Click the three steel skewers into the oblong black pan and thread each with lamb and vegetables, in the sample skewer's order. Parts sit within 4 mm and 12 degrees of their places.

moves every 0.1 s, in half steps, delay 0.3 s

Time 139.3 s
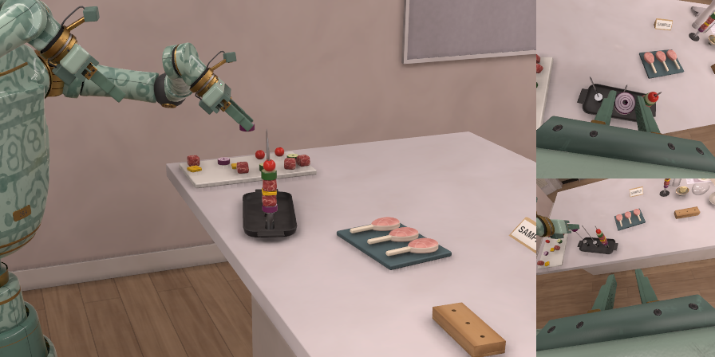C518 R432587641565571527538500408034e341581593 L491625727571571502502500400034e438616790

L546506502
L533508501
L517510499
L506516499
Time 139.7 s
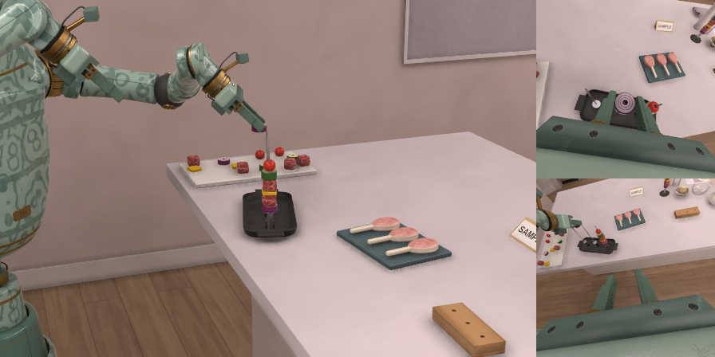C518 R432587641565571527538500408034e341581593 L500626727571571502502500400034e438616788

L501526502
L499542503
L500560500
L501582502
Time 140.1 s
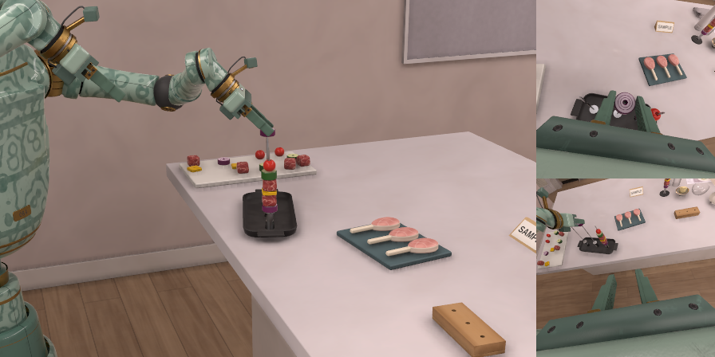C518 R432587641565571527538500408034e341581593 L503629727571570502502500400034e438617787

L501598502
L498606501
L498604501
L498588501
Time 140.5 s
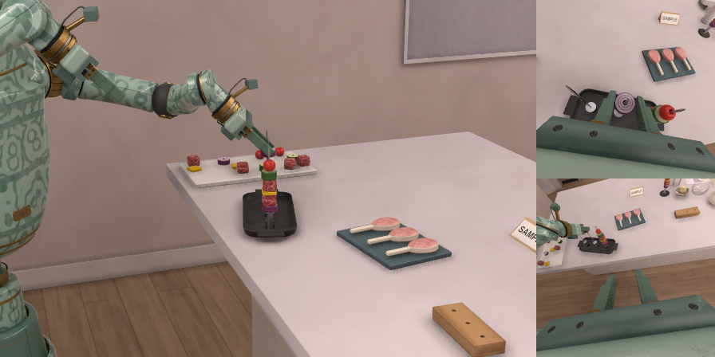C518 R432587641565571527538500408034e341581593 L503644727571571501502500400034e436623789

L498568501
L499538503
L498512501500500500497
L499498503500500500496
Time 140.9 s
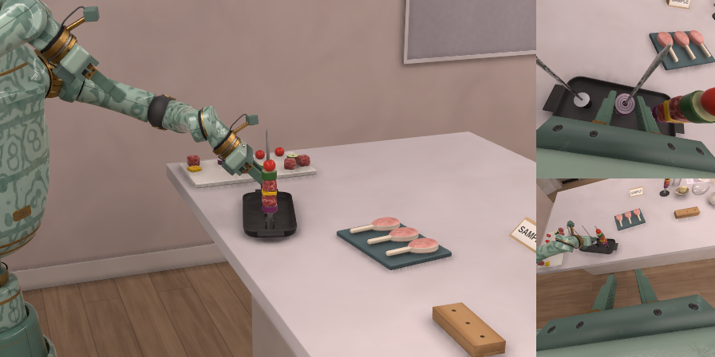C518 R432587641565571527538500408034e341581593 L503664727571570501502500400033e433631791

L499498503500500500509
L499498503500498500497
L499498503500498500496
L498498501500500500509
hold
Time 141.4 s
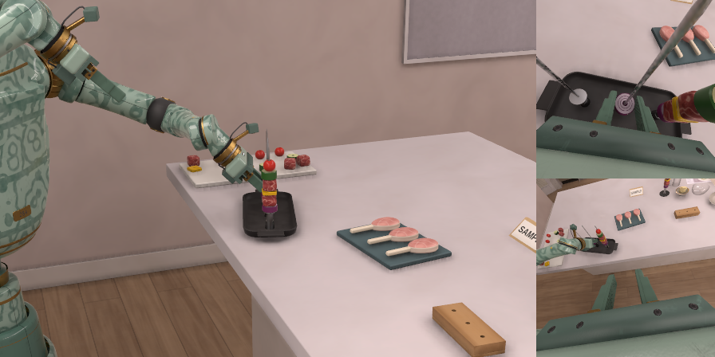C518 R432587641565571527538500408034e341581593 L503667727571570501501500400032e432633791

hold
L499498503501500502511
hold
hold
hold
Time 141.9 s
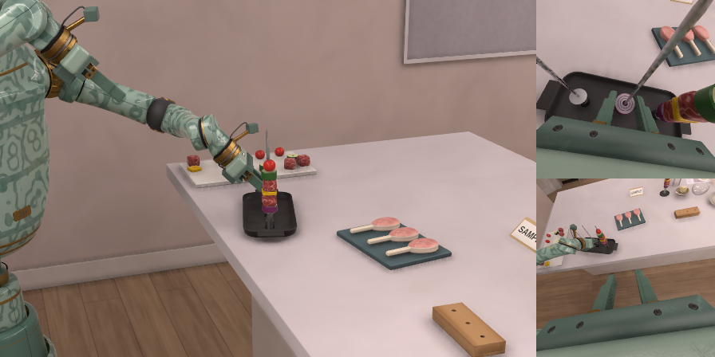C518 R432587641565571527538500408034e341581593 L503667727571570501502500400032e432633791

L488490499
L469478498
L448466510
L431458528
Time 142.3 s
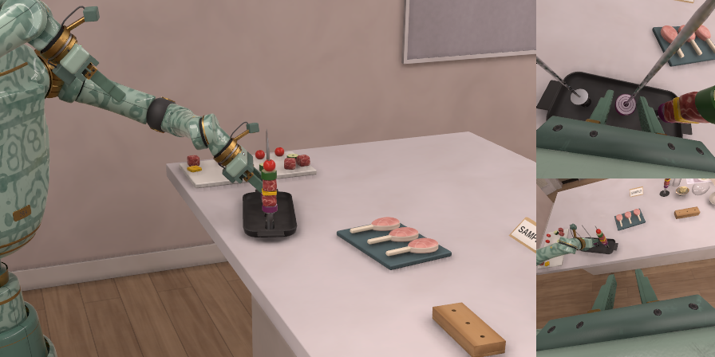C518 R432587641565571527538500408034e341581593 L503667727570571501502500400043e432633791

L440464557
L467482589
L489498610
L500504616500500500500
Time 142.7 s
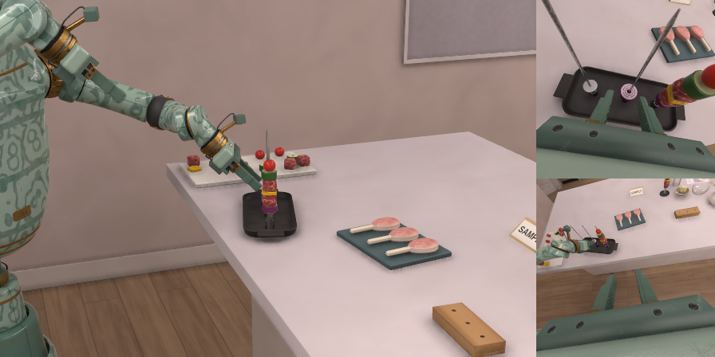C518 R432587641565571527538500408034e341581593 L493661729571571501502500400043e431632796

L508504614
L518506612
L530506609500502500500
L542508606500506500500
